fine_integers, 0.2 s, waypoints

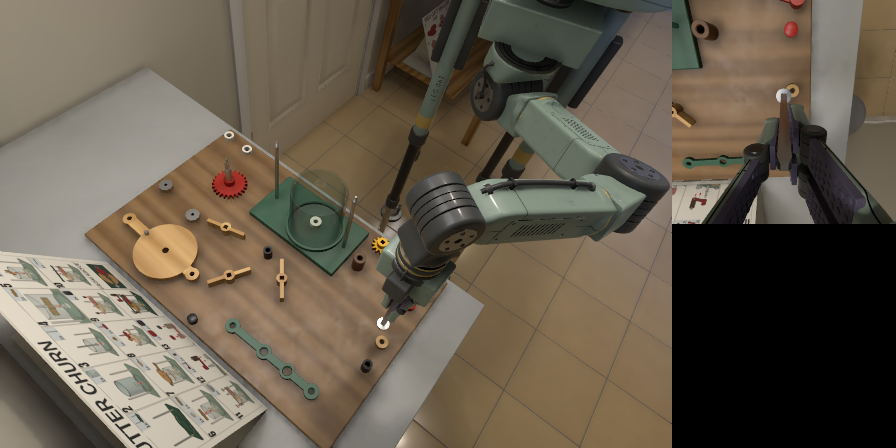R 762 -76 183, 0 0 -100, 34 94 0, 7. Base. Camera 1068 -128 807, -54 -11 -84, -36 93 11
76225,-7599,18301,5357,30920,18,703,0,0,0

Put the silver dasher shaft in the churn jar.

73631,-11014,20838,5204,30951,13,0,0,0,0
